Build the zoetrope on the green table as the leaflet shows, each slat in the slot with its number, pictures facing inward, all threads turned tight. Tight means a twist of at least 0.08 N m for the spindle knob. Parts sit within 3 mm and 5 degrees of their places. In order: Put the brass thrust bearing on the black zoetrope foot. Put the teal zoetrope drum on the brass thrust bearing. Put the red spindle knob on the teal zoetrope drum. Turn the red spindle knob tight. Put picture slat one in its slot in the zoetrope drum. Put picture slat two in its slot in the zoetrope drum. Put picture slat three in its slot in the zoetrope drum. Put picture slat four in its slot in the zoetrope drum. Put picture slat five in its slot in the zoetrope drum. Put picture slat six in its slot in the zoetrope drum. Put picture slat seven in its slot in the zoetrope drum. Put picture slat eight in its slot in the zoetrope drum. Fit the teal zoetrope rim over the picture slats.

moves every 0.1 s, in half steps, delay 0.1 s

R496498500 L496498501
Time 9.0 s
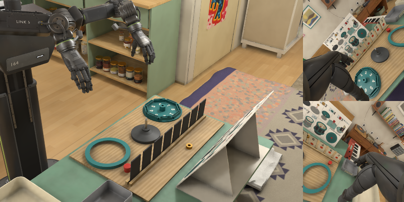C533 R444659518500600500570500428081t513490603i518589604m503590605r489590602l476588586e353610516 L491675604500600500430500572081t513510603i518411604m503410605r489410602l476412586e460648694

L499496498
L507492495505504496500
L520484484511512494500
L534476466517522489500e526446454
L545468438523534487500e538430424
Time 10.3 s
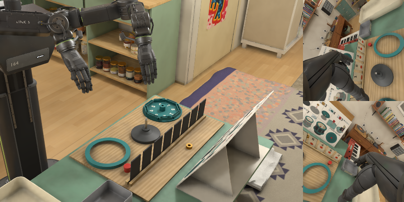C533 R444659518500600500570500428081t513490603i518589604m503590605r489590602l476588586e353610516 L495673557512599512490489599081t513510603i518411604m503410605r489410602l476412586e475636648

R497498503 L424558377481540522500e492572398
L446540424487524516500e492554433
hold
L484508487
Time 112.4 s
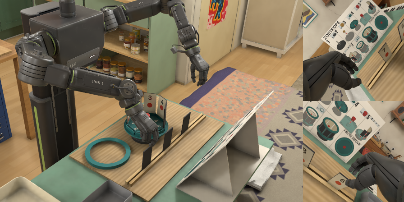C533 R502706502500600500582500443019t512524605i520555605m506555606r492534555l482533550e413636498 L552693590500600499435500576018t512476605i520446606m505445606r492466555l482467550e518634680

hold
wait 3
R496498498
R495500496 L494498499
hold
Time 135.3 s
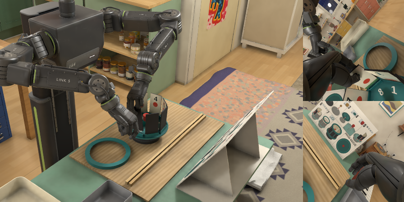C533 R485693494500600500594500466019t512524605i520555606m506555606r492534555l482533550e389635493 L489700539509599486549508587000t513468604i520456605m507457605r492465547l482465543e522644633

L496512508
L493510507
L493508505501500502500
L497506502502500503500
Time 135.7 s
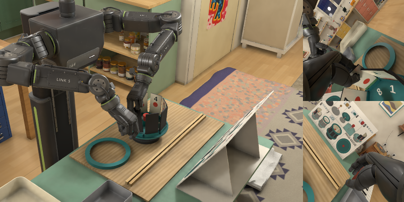C533 R485693494500600500594500466019t512524605i520555606m506555606r492534555l482533550e389635493 L489702539509598484551509586000t513468604i519456605m506457605r492464547l482465543e522646634

L503506500505500507500
L509504499505500511500
L510506498508500514500
L512506496506500515500
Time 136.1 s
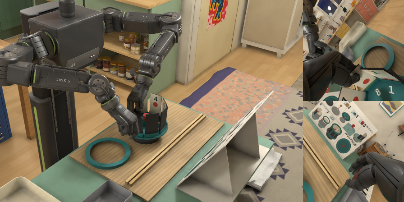C533 R485693494500600500594500466019t512524605i520555606m506555606r492534555l482533550e389635493 L489703539505599486551509586000t513468604i519456605m506457605r492464547l482465543e522647634

L509506496506500515500
L508506497505500511500
L506506498
L503504500
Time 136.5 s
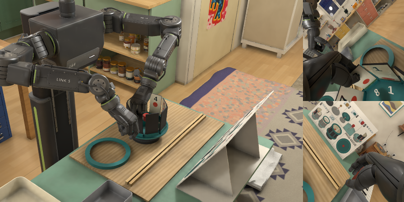C533 R485693494500600500594500466019t512524605i520555606m506555606r492534555l482533550e389635493 L491704538498599490550510586000t513468604i519456605m506457605r492464547l482465543e522651633

hold
hold
hold
Lt500490497i500503499m499506497
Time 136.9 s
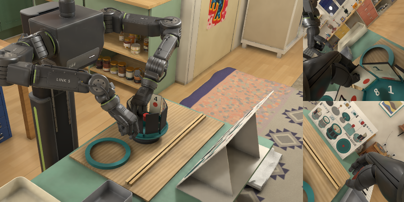C533 R485693494500600500594500466019t512524605i520555606m506555606r492534555l482533550e389635493 L491704538497599490550510586000t513469604i520456605m506457605r492464547l482465543e522651633

L498498501t500497499i500501499m500502499
Lt500501500i500499500m500499500e498496494
L498496501t500501500i500498500m500498500
L500482503t500502500i500498500m500498500
L501462504500498500500t500502500i500497500m500498500
L512434514500492500500t500506500i499492500m500492500r500500501l500500501
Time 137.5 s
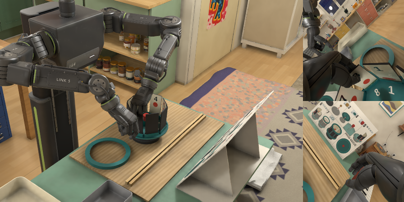C533 R485693494500600500594500466019t512524605i520555606m506555606r492534555l482533550e389635493 L491703538497599490550510586004t513471604i520454605m507455606r492464547l482465543e522650633

L528416529500484500500t500506500i500492500m499491500r500502503l500500503
L558432555503466500500t500504500r500503504l500501503e509446569
L585458579504450499500r500501504l501502504e511448595
L608484598506438501500r500500502l500501503e507456607
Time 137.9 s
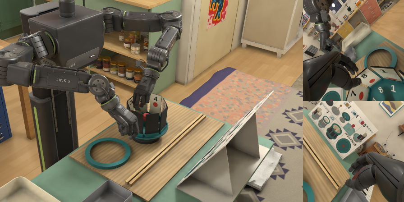C533 R485693493500600500594500466019t512524605i520555606m506555606r492534555l482533550e389635493 L495693541498600490543509590017t513476604i520446605m506446606r492466550l481465545e523644638

L618496605506432501500r500500502l500500502e503472613
L619502607506430501500r500500502l500500501e498482612
L619504607506430501500l500500501
L619504607507430503500r500500502
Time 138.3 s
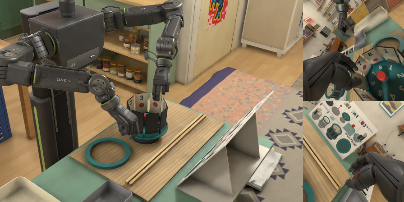C533 R485693494500600500594500466019t512524605i520555606m506555606r492534555l482533550e389635493 L512692556500600493510507599019t513476604i520445605m506445606r492466553l481467548e524638656

L622504607508430501500r500500502l501500501
L622504607507428503500l501501501e485504579
L621504606507428503500l501500501e483502570
L616504602507432503500l500500501e484502560
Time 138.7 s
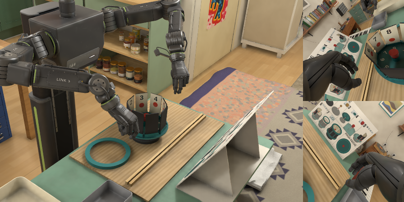C533 R485693494500600500594500466019t512524605i520555606m506555606r492534555l482533550e389635493 L534692574501600497468503595019t513476604i520445605m506445606r492466555l482467550e521639674

L604504593506438501500
L581502573506452501500
L554502550503468500500
L530500528503482500500
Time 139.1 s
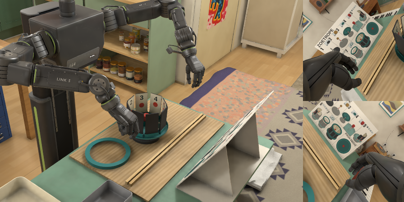C533 R485693494500600500594500466019t512524605i520555606m506555606r492534555l482533550e389635493 L548693587500600499442501581019t513476604i520445605m506445606r492466555l482467550e520640680

hold
L503498505
hold
hold
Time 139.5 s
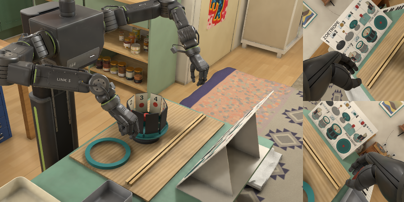C533 R485693494500600500594500466019t512524605i520555606m506555606r492534555l482533550e389635493 L552693590499600500435500576019t513476604i520445605m506445606r492466555l482467550e519640682

hold
R486502508500486500500t500496500i500504500m500504500 L489500495500502500500t500506500i500494500m500494500
R469508512500470500500t500492500i500508500m500508500 L475500488500504500500t500508500i500492500m500492500
R444518522500444500500 L442500470500510500500
R422524528500422500500 L407498451499518498500
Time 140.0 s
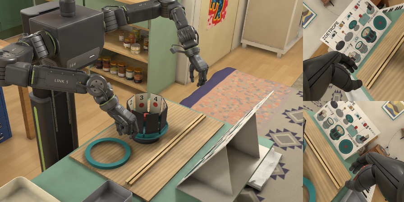C533 R483694495500600500597500474028t512519605i520560606m506560606r492534555l482533550e387635493 L550693590499600500436500577030t513482604i520439605m506439606r492466555l482467550e519640681

R408528533500406500500 L375498434499524498500e512480450
R402530537502398499500 L357498425500528500500e514478436
R402530537502396499500 L348498419500530500500e515476421
R403532539503396500500 L345500418500530500500e516480411
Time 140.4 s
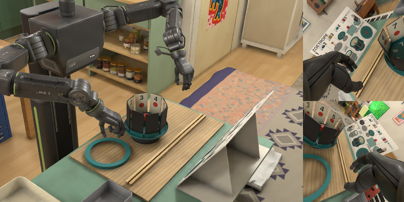C533 R469698500500600499597500522034t512516605i520563606m506563606r492534555l482533550e375642493 L532693579500600500446500584034t513484604i520437605m506437606r492466555l482467550e521638676

R410538536503396500500 L345500418500530500500e512480396
R421550534503402500500 L343500420500530500500e507480385
R440580525503428500500 L345500418500530503500e500482375
R457608518 L345500418500530503500e492486366
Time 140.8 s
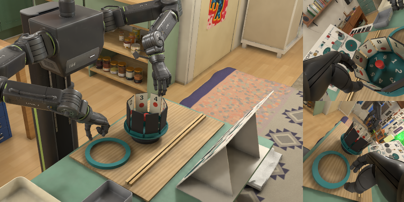C533 R455706505500600500569500573034t512516605i520563606m506563606r492534555l482533550e368648494 L505693564501600500462500593034t513484604i520437605m506437606r492466555l482467550e523633656

R475614513 L345500418498530501500e483490361
R486598508 L343500419498530501500e472490359
R493562505 L343500420498530501500
L348508423498530501500
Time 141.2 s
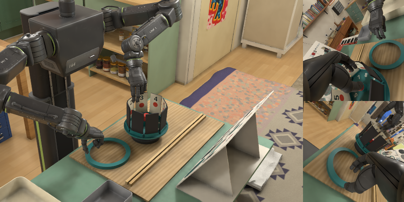C533 R451723506499600501563500578034t512516605i520563606m506563606r492534555l482533550e370652493 L481693551501600500478500597034t513484604i520437605m506437606r492466555l482467550e519631634

L372544436498524501500
L402588451498518501500e468560398
L442628473498512501500e480584426
L474648487e490600451
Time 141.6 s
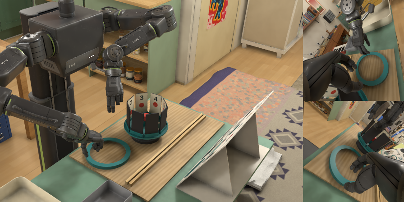C533 R451724506500600500563500577034t512516605i520563606m506563606r492534555l482533550e371652493 L464701542501600501488499599034t513484604i520437605m506437606r492466555l482467550e514635619

L492638499e494600470
L498612504e498582484
L501572504
hold
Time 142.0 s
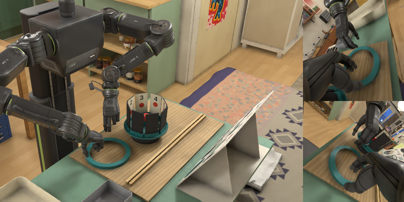C533 R451724506500600500563500577034t512516605i520563606m506563606r492534555l482533550e371652493 L462721541500600500490500600034t513484604i520437605m506437606r492466555l482467550e513649612

hold
hold
hold
hold
hold
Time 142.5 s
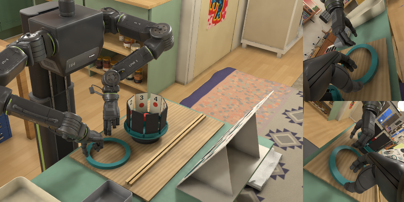C533 R451724506500600500563500577034t512516605i520563606m506563606r492534555l482533550e371652493 L462724541500600500490500600034t513484604i520437605m506437606r492466555l482467550e513652612

R501512504499500498500 L500510503
R502526503 L498522504
R502544503 L498540504
R502552503 L500550503
R500550503 L500550503
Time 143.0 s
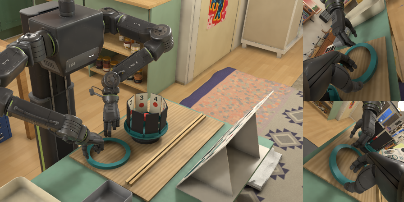C533 R452727506500600500563500577034t512516605i520563606m506563606r492534555l482533550e372653493 L462727541500600500490500600034t513484604i520437605m506437606r492466555l482467550e512655612

R500540503 L500540503
R498526504 L500528503
R500516503t500505500i500496500m500496500 L500518503t500497500i500503500m500504500
Rt500507500i500494500m500494500 Lt500495500i500505500m500506500
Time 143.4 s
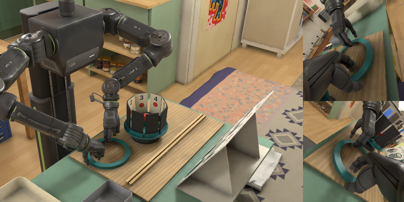C533 R452734506500600500563500577034t512516605i520563606m506563606r492534555l482533550e374655492 L462734541500600500490500600034t513484604i520437605m506437606r492466555l482467550e512660612

Rt500507500i500494500m500494500 Li500505500
Rt500506500i500494500m500494500 Lt500496500i500505500m500506500
Rt500505500i500494500m500494500 Lt500497500i500505500m500506500
Rt500505500i500494500m500494500 Lt499497500i500505500m500506500
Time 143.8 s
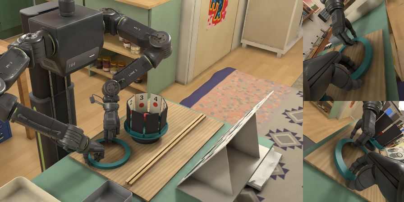C533 R452736506500600500563500577021t512523605i520556606m506556606r492534555l482533550e375656492 L462736541500600500490500600024t513480604i520443605m506444606r492466555l482467550e512661612

Rt500505500i500494500m500493500 Lt499496500i500505500m500506499
Rt500504499i500497499m499497499 Lt500496500i500505500m500501499
Rt501510497i499495498m499495497r500500498l500500499 Lt500496500i500506500
Rt502516494i498493497m499493495l500500498 Lt501500500i500502499m499502499
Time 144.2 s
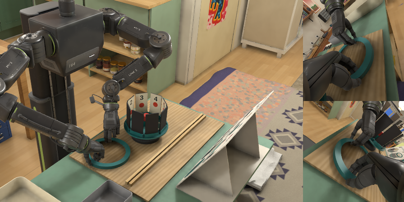C533 R452736506500600500563500577014t512526605i520553606m505553606r492534555l482533550e375656492 L462736541500600500490500600015t513476604i520448606m506447606r492466555l482467550e512661612

Ri498492497m500492496r500500497l501500498 Lt500495498i499504498m499506498l500500499
Ri499492497l501500498 Lt501489496i499506497m499508497r500500497l500500498
Rt501514495r500500498l501500498 Lt501485496i499508498m500509497l501500498
R500496503r500500498 L501496504t501486496l501500498
R500486503r500500498l500500498 L501486504i498507498r500500498l501500498e500484497
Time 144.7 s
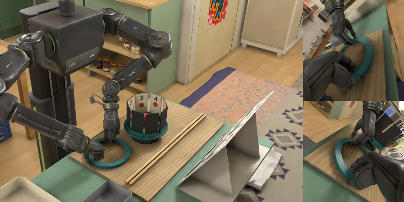C533 R452736506500600500563500577013t513527604i520553605m506553606r492534552l483533547e375656492 L462736541500600500490500600013t513475604i520449605m505449605r492466553l482467549e512661612

R500470503 L500470503i498508497r500500498
R500448503r500500498l500500498e486482500 L500450503r500500498l500500498
R498428504e481476501 L500430503
R498408504e478470503 L500410503r500500498l500500498e507460503
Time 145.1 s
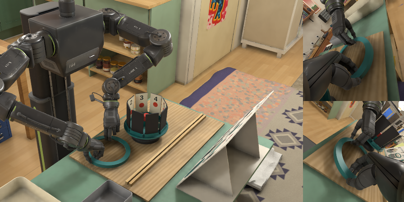C533 R452732506500600500563500577013t513527604i520553605m506553606r492534550l482533545e373655493 L462732541500600500490500600013t513474604i520449605m506449606r492466551l483467546e512658611

R498396504r500501498l500501499 L500394503e503424508
R500388503 L498386504e504416512
R500382503 L500382503i499507498r500499498l500499498e499406513
R500382503 L498382504e497414517
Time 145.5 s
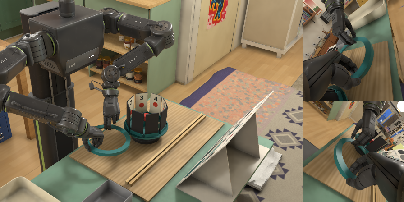C533 R452717506501600500563500577013t513527604i520553605m506553606r492534548l482534544e369650494 L462717541500600500490500600013t513475604i520450605m506449606r492466549l482467545e513648613

R501382504 L501382504e495418521
R505386511 L507386510
R515394521498502501500 L518394519r499499499l500499500
R534422542500504500500 L539422538500504500500
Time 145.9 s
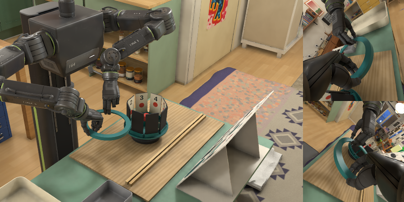C533 R452697507501600500564500577013t513527604i520553605m506553606r492535548l482534543e366646495 L463697542500600500490500600013t513475604i520449605m506449606r492465548l482466543e513632618

R553454561500508500500 L562454557500508500500
R567480575500510500500 L578480570500510500500e540494606
R575494582500512500500e572470491 L587494578501512502500e539506614
R574498585500512500500e579468494 L588498580501512502500e532508619
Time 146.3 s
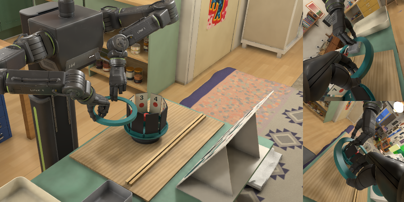C533 R460689515500600499567501575013t512527604i520552605m506553606r492535548l482534543e375642493 L472689549500600500494501600013t513475604i520450605m506449606r491465547l482465543e519630633

R573500583502512499500e582466499 L587500578500512500500e526512621
R571502584502512499500 L587500578502512499500
R573502583500512497500 L587500578502512499500
R574502585499512498500 L587500578502512499500
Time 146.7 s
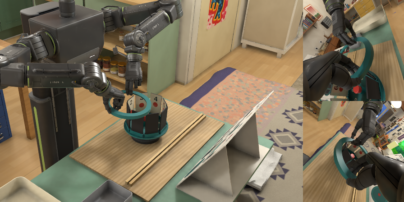C533 R472689528499600500571501570013t512527604i520552605m506553606r492535548l482534543e388636493 L486689561500600500501500600013t513474604i520449606m506449606r491465547l482465543e522632652

R572502581499512498500 L583502576500510500500
R560508568e582474516 L569508564500508500500
R543514551500506497500e562480515 L551514548502506499500
R523514530e539490510 L530514528502504499500
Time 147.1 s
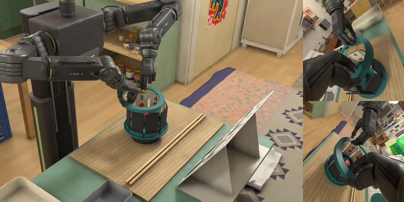C533 R483690540499600499575501566013t512527604i520552605m506553606r492535548l482534543e401632495 L499690572500600499506501600013t513474604i520449606m506449606r491465547l482465543e522636668

R509510513
R502504503502502499500
hold
hold
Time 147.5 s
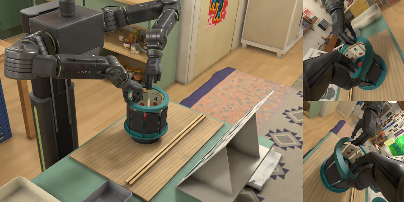C533 R485692542500600500576500565013t512527604i520552605m506553606r492535548l482534543e403631496 L501692575500600500508500600013t513474604i520449606m506449606r491465547l482465543e522637670

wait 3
R497500500
hold
hold
R504504492 L505502494
R508510484 L511508488
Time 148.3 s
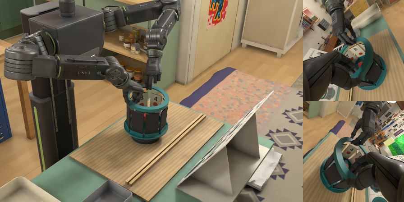C533 R485692542500600500576500565013t512527604i520552605m506553606r492535548l482534543e403632496 L502692575500600500507500600013t513474604i520449606m506449606r491465547l482465543e522637670

R508514484 L512512486502500499500
R506516488 L506514491
R502514496 L502512496
R498510501t502513496m499491496r499501499l500501499 L498510501500500500500
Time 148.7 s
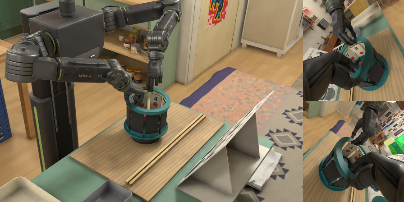C533 R487694540500600500576500565013t513527604i520553605m506553606r492535548l482534543e404633495 L503693573500600501508499600013t513474604i520449606m506449606r491465547l482465543e523638667

R493506505 L493506505
R489504505 L490504507
R487502506 L489502508
R486498508499500498500 L487500509497500500500
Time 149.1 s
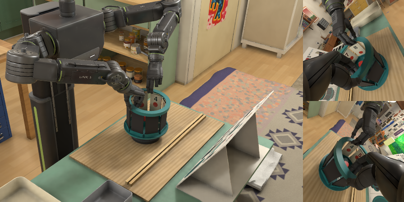C533 R487695540500600500576500565013t513527604i520553605m506553606r491535547l482535543e404634495 L503695573500600501508499600013t513474604i520449606m506449606r491465547l482465543e523638667

R489488515487500492500 L490500517487500492500
R492480523476500487500 L492500523476500487500e492512547
R496484522476500487500 L494504523479500488500
R497494517 L495508518485500493500
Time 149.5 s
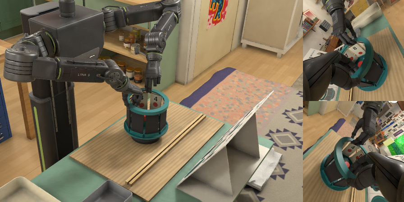C533 R485694542503600495576501565013t513527604i520553605m506553606r491535547l482535543e403631496 L502695574503600496508504600013t513474604i520449606m506449606r491465547l482465543e522639671

R497504507 L499510508
R497510500 L498512501
R497508492e503500500 L498508494t500487496r500499500
R496504491e497500500 L497504492
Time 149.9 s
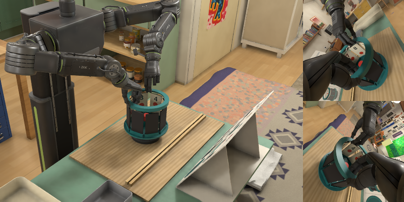C533 R485694543506599489576502565013t513527604i520553605m506553606r491535547l482535543e404629497 L502697576506599490508510599013t513474604i520449606m506449606r491465547l482465543e522641674

R495500489 L496500491
R496500488 L496498491
L497498492
hold
